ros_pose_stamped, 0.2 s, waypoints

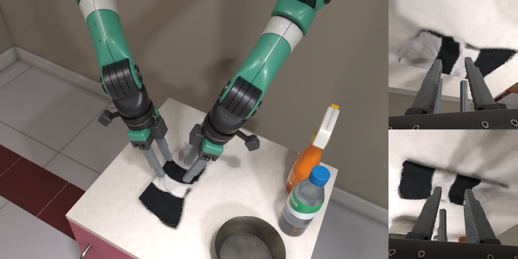R 152 -18 784, 4 34 -94, -99 14 1, 38. L 152 40 782, 5 -34 -94, 99 14 0, 38. Base. Camera 629 87 1451, -67 -6 -74, -17 98 7
right_pose: {position: {x: 0.1523, y: -0.0178, z: 0.7837}, orientation: {x: -0.646, y: 0.743, z: 0.118, w: 0.130}}
right_gripper: {position: 0.0381}
left_pose: {position: {x: 0.1523, y: 0.0402, z: 0.7824}, orientation: {x: 0.646, y: 0.744, z: -0.112, w: 0.131}}
left_gripper: {position: 0.0375}
base: {forward: 0.0000, left: 0.0000, turn_left: 0.000}

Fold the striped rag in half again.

right_pose: {position: {x: 0.1525, y: -0.0175, z: 0.7836}, orientation: {x: -0.646, y: 0.743, z: 0.117, w: 0.130}}
left_pose: {position: {x: 0.1527, y: 0.0405, z: 0.7825}, orientation: {x: 0.646, y: 0.744, z: -0.111, w: 0.131}}
base: {forward: 0.0010, left: 0.0140, turn_left: -0.091}
